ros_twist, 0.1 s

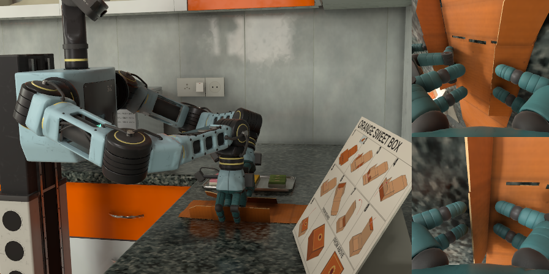R 480 -89 859, 0 -8 -100, 0 100 -8, 34, tips 19 -24 110, 19 26 111, -19 26 111, -19 -26 110. L 480 32 892, 0 -57 -82, 0 82 -57, 36, tips 19 26 110, 19 -26 111, -19 -26 110, -19 26 110. Base. Camera 723 -1339 1283, -23 96 -16, 97 23 -2

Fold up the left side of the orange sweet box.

right_twist: {linear: {x: 0.094, y: 0.016, z: 0.005}, angular: {x: 0.18, y: -0.23, z: 0.00}}
right_gripper: {position: 0.029}
right_thumb: {thumb_x: 0.000, thumb_y: 0.023, thumb_z: -0.003}
right_index: {index_x: 0.000, index_y: 0.000, index_z: 0.000}
right_middle: {middle_x: 0.000, middle_y: 0.000, middle_z: 0.000}
right_ring: {ring_x: 0.000, ring_y: 0.014, ring_z: -0.001}
left_twist: {linear: {x: 0.000, y: 0.000, z: 0.000}, angular: {x: 0.00, y: 0.00, z: 0.00}}
left_gripper: {position: 0.037}
left_thumb: {thumb_x: 0.000, thumb_y: 0.000, thumb_z: 0.000}
left_index: {index_x: 0.000, index_y: 0.000, index_z: 0.000}
left_middle: {middle_x: 0.000, middle_y: 0.000, middle_z: 0.000}
left_ring: {ring_x: 0.000, ring_y: 0.000, ring_z: 0.000}
cmd_vel: {linear: {x: 0.000, y: 0.000}, angular: {z: 0.00}}
